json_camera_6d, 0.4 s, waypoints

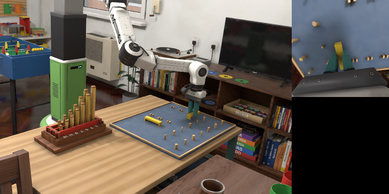R 241 79 1656, -8 94 34, -76 -27 59, 19. Base. Camera 658, 8 -94 -33
{"arm": {"position": [0.241, 0.079, 1.656], "rotation": [-0.642, 0.209, -0.738, -0.763, -0.274, 0.586], "gripper": 0.019}, "base": [0.000, 0.000, 0.000]}

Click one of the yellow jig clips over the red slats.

{"arm": {"position": [0.213, 0.023, 1.612], "rotation": [-0.706, 0.184, -0.684, -0.704, -0.288, 0.649], "gripper": 0.000}, "base": [0.000, 0.000, 0.000]}
